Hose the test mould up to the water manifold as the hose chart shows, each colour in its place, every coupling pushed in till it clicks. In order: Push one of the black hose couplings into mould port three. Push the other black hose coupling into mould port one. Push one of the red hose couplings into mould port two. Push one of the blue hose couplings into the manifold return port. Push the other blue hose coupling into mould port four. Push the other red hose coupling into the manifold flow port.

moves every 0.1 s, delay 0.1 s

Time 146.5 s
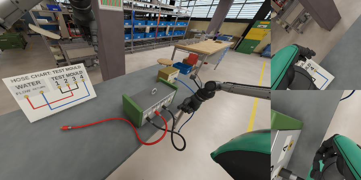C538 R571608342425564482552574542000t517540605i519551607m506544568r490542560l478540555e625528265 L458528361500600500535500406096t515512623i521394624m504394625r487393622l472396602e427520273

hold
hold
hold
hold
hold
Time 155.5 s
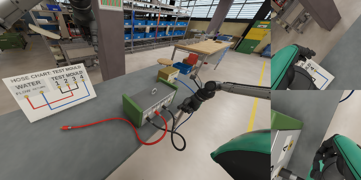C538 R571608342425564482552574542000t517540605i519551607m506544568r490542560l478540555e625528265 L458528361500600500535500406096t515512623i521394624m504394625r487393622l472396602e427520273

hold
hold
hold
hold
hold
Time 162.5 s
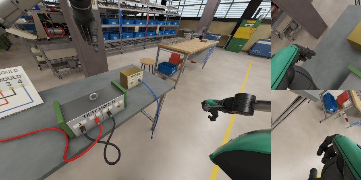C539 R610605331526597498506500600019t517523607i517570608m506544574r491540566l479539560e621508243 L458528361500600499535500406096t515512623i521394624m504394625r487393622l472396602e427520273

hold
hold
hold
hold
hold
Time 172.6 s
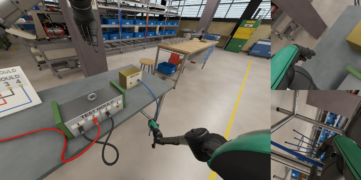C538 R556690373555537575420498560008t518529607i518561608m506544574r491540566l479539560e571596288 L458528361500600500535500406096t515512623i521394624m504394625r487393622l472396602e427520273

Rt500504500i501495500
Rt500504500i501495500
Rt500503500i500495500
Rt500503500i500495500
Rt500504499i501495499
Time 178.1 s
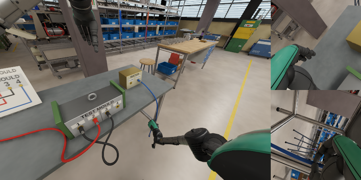C538 R556690373555537575420498560000t517535608i519552609m507545563r490543556l478542551e571596288 L458528361500600500535500406096t515512623i521394624m504394625r487393622l472396602e427520273

hold
hold
hold
hold
hold
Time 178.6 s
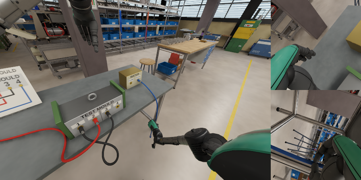C538 R556690373555537575420498560000t517535608i519552609m507545563r490543556l478542551e571596288 L458528361500600500535500406096t515512623i521394624m504394625r487393622l472396602e427520273

hold
hold
hold
hold
hold
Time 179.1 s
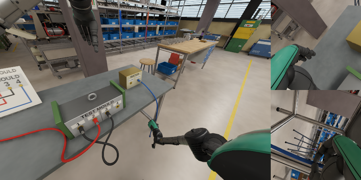C538 R556690373555537575420498560000t517535608i519552609m507545563r490543556l478542551e571596288 L458528361500600500535500406096t515512623i521394624m504394625r487393622l472396602e427520273

hold
hold
hold
hold
hold
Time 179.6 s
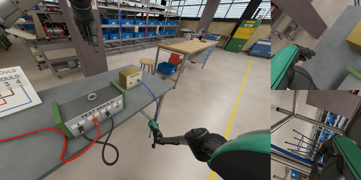C538 R556690373555537575420498560000t517535608i519552609m507545563r490543556l478542551e571596288 L458528361500600500535500406096t515512623i521394624m504394625r487393622l472396602e427520273

hold
hold
hold
hold
hold
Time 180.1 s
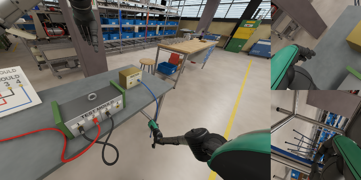C538 R556690373555537575420498560000t517535608i519552609m507545563r490543556l478542551e571596288 L458528361500600500535500406096t515512623i521394624m504394625r487393622l472396602e427520273

hold
hold
hold
hold
hold
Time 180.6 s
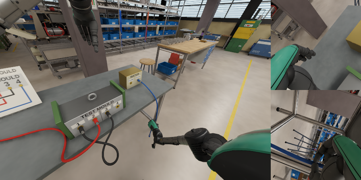C538 R556690373555537575420498560000t517535608i519552609m507545563r490543556l478542551e571596288 L458528361500600500535500406096t515512623i521394624m504394625r487393622l472396602e427520273

hold
hold
hold
hold
hold
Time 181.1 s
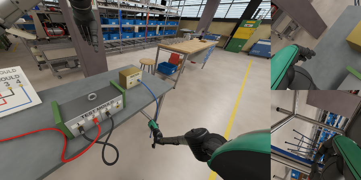C538 R556690373555537575420498560000t517535608i519552609m507545563r490543556l478542551e571596288 L458528361500600500535500406096t515512623i521394624m504394625r487393622l472396602e427520273

hold
hold
hold
hold
hold
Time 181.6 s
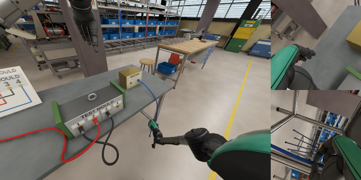C538 R556690373555537575420498560000t517535608i519552609m507545563r490543556l478542551e571596288 L458528361500600500535500406096t515512623i521394624m504394625r487393622l472396602e427520273

hold
hold
hold
hold
hold
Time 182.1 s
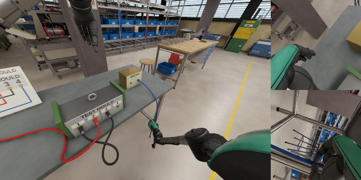C538 R556690373555537575420498560000t517535608i519552609m507545563r490543556l478542551e571596288 L458528361500600500535500406096t515512623i521394624m504394625r487393622l472396602e427520273

hold
hold
hold
hold
hold
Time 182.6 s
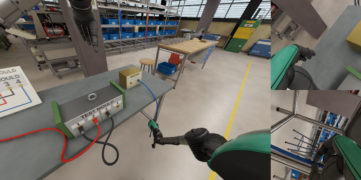C538 R556690373555537575420498560000t517535608i519552609m507545563r490543556l478542551e571596288 L458528361500600500535500406096t515512623i521394624m504394625r487393622l472396602e427520273

hold
hold
hold
hold
hold
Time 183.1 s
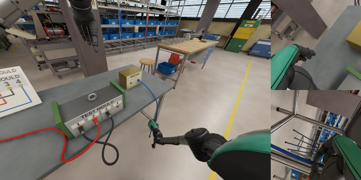C538 R556690373555537575420498560000t517535608i519552609m507545563r490543556l478542551e571596288 L458528361500600500535500406096t515512623i521394624m504394625r487393622l472396602e427520273

hold
hold
hold
hold
hold
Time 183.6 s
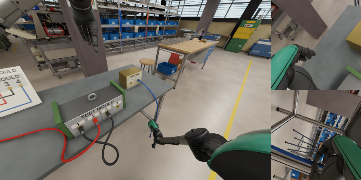C538 R556690373555537575420498560000t517535608i519552609m507545563r490543556l478542551e571596288 L458528361500600500535500406096t515512623i521394624m504394625r487393622l472396602e427520273

hold
hold
hold
hold
hold
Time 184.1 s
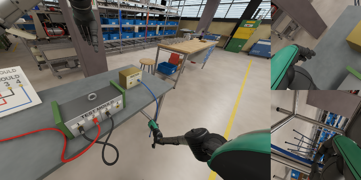C538 R556690373555537575420498560000t517535608i519552609m507545563r490543556l478542551e571596288 L458528361500600500535500406096t515512623i521394624m504394625r487393622l472396602e427520273

hold
hold
hold
hold
hold
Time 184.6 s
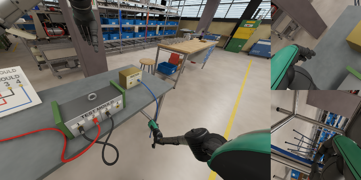C538 R556690373555537575420498560000t517535608i519552609m507545563r490543556l478542551e571596288 L458528361500600500535500406096t515512623i521394624m504394625r487393622l472396602e427520273

hold
hold
hold
hold
hold
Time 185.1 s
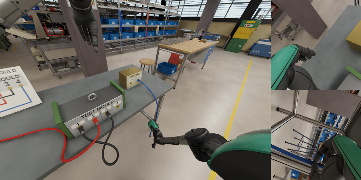C538 R556690373555537575420498560000t517535608i519552609m507545563r490543556l478542551e571596288 L458528361500600500535500406096t515512623i521394624m504394625r487393622l472396602e427520273

hold
hold
hold
hold
hold
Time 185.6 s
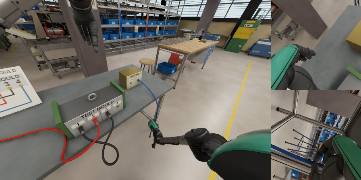C538 R556690373555537575420498560000t517535608i519552609m507545563r490543556l478542551e571596288 L458528361500600500535500406096t515512623i521394624m504394625r487393622l472396602e427520273

hold
hold
hold
hold
hold
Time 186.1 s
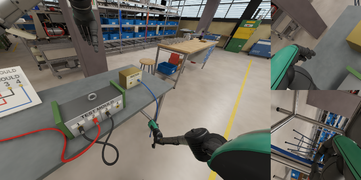C538 R556690373555537575420498560000t517535608i519552609m507545563r490543556l478542551e571596288 L458528361500600500535500406096t515512623i521394624m504394625r487393622l472396602e427520273

hold
hold
hold
hold
hold
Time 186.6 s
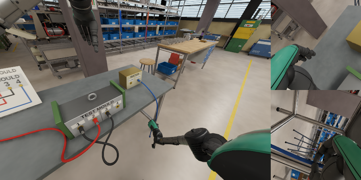C538 R556690373555537575420498560000t517535608i519552609m507545563r490543556l478542551e571596288 L458528361500600500535500406096t515512623i521394624m504394625r487393622l472396602e427520273

hold
hold
hold
hold
hold
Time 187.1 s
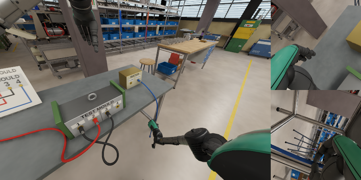C538 R556690373555537575420498560000t517535608i519552609m507545563r490543556l478542551e571596288 L458528361500600500535500406096t515512623i521394624m504394625r487393622l472396602e427520273

hold
hold
Ri506478481
Rt502518488i503487487m500500502r500499502l500499501
Rt500502496i500504496m500499505r500499504l501498505
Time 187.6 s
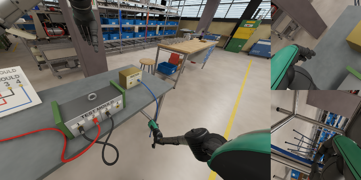C538 R556690373555537575420498560000t517535608i519552609m507545563r490543556l478542551e571596288 L458528361500600500535500406096t515512623i521394624m504394625r487393622l472396602e427520273

Rt500490499i498517499m500497509r500497507l501497506
Rt499487500i497517499m499498508r500498507l501498506
Rt499488502i498514501m499500506
Rt500495500i500504500
Rt500499499r500500502l500500501
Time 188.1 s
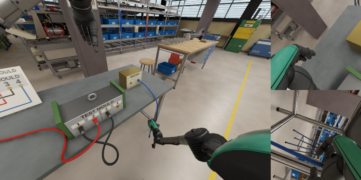C538 R556690373555537575420498560019t517523607i517571607m506543573r490540565l479539558e571596288 L458528361500600500535500406096t515512623i521394624m504394625r487393622l472396602e427520273

Ri500499500
R500497500503498498500
R501494500506495496500
R502492500509493494500
R504490501512492492500
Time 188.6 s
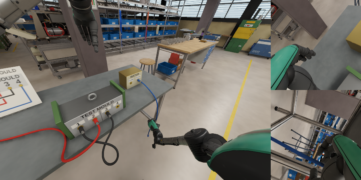C538 R556688373553531579417498556018t517523606i517570607m506543574r490540566l479539559e570597287 L458528361500600500535499406096t515512623i521394624m504394625r487393622l472396602e427520273

R503489501513491491500
R502489501513491492500
R502491502511492493500
R502493501508494494500
R501495500505497496500
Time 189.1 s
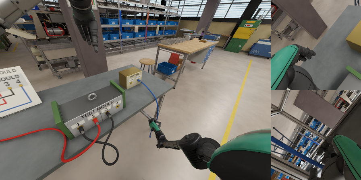C538 R557682374543509590410499544018t517523606i517570607m506543574r490540566l479539559e564601283 L458528361500600500535500406096t515512623i521394624m504394625r487393622l472396602e427520273

R501497500502499499500
hold
hold
hold
hold
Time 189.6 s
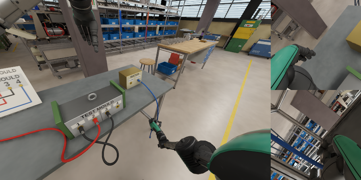C538 R557681374541504591409500541018t517523606i517570607m506543574r490540566l479539559e561602281 L458528361500600500535500406096t515512623i521394624m504394625r487393622l472396602e427520273

hold
hold
hold
R502500496
R504499493t500502500i500497500
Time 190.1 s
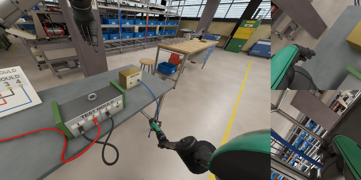C538 R557681374541504591409500541018t517523606i517570607m506543574r490540566l479539559e562602282 L458528361500600500535500406096t515512623i521394624m504394625r487393622l472396602e427520273

R504498494t501504500i501495500
Rt501504500
Rt500503500i500495500
Rt500502500i500495500
R500500500t500502500i500495500
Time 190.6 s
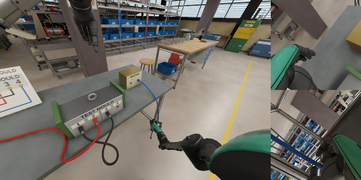C538 R559681372541504591409500541011t517528606i518564608m506543574r490540566l479539559e567600283 L458528361500600500535500406096t515512623i521394624m504394625r487393622l472396602e427520273

Rt500503500i501495500
Rt500503500i501495500
Rt500504500i501495500
Rt500504500i500495500
Rt500504500i500495500
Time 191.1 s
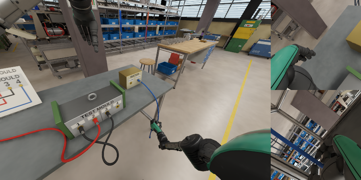C538 R559681372541504591409500541004t517531606i519558608m506543574r490540566l479539559e566600283 L458528361500600500535500406096t515512623i521394624m504394625r487393622l472396602e427520273

Rt500504500i500495500
Rt501504500i501495499
Rt501504500i501495499
Rt501500499i500499499
Rt502510495i502491495m500500498r500501498l500501499
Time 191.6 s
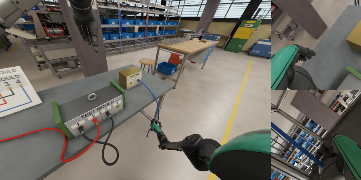C538 R559681372541504591409500541000t517534607i519552609m506544575r490540566l479539559e567600283 L458528361500600500535500406096t515512623i521394624m504394625r487393622l472396602e427520273

Rt502518489i503484488m500500497r500500497l501501498
Rt503524485i505481484m500500497r500500497l501501497
Rm500500497r500500497
Rt503521488i504484487m500500497r500500497l500500498
Rt503521487i504483486m500500497r500500497l500500498
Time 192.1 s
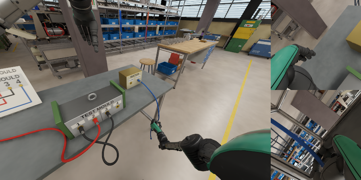C538 R559681372541504591409500541000t517539605i520547606m506545572r490540562l479540556e567600283 L458528361500600500535500406096t515512623i521394624m504394625r487393622l472396602e427520273

Rt504521486i505482484m500500497r500500497l500500498
Rt504522485i505481483m500500497r500501497l500501498
Rm500500497r500501497l500501498
Rm500500497l500501498
Rm500500497r500501498l500501498
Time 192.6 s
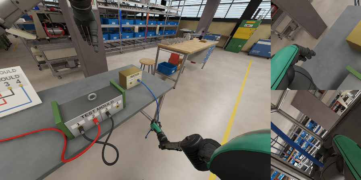C538 R559681372541504591409500541000t517540606i520548607m506546568r490541558l478541553e567600283 L458528361500600500535500406096t515512623i521394624m504394625r487393622l472396602e427520273

Rm500500497
Rr500501499
Rm500500498r499501499
Rm500499498r499501499
hold
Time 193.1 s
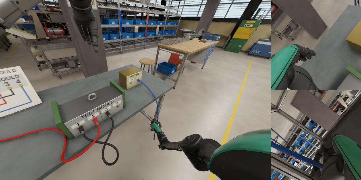C538 R559681372541504591409500541000t517540606i520548607m506546564r490542556l478542551e566600283 L458528361500600500535500406096t515512623i521394624m504394625r487393622l472396602e427520273

Rr500501500
hold
hold
hold
hold
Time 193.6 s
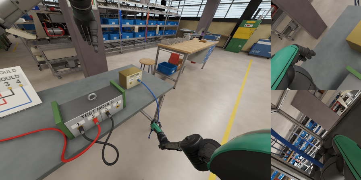C538 R559681372541504591409500541000t517540606i520548607m506545563r490543556l478542551e566600283 L458528361500600500535500406096t515512623i521394624m504394625r487393622l472396602e427520273

hold
hold
hold
hold
hold
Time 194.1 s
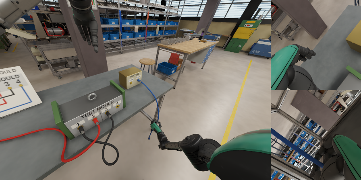C538 R559681372541504591409500541000t517540606i520548607m506545563r490543556l478542551e567600283 L458528361500600500535500406096t515512623i521394624m504394625r487393622l472396602e427520273

hold
hold
hold
hold
hold
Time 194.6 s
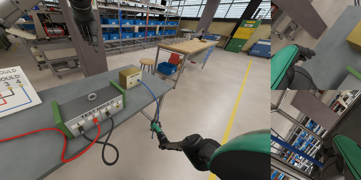C538 R559681372541504591409500541000t517540606i520548607m506545563r490543556l478542551e566600283 L458528361500600500535500406096t515512623i521394624m504394625r487393622l472396602e427520273

hold
hold
hold
hold
hold
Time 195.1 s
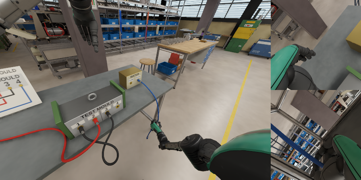C538 R559681372541504591409500541000t517540606i520548607m506545563r490543556l478542551e566600283 L458528361500600500535500406096t515512623i521394624m504394625r487393622l472396602e427520273

hold
hold
hold
hold
hold
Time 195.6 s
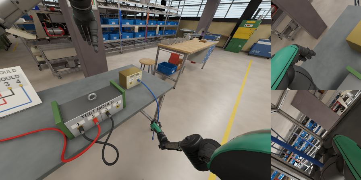C538 R559681372541504591409500541000t517540606i520548607m506545563r490543556l478542551e566600283 L458528361500600500535500406096t515512623i521394624m504394625r487393622l472396602e427520273

hold
hold
hold
Re502503495
R499499501
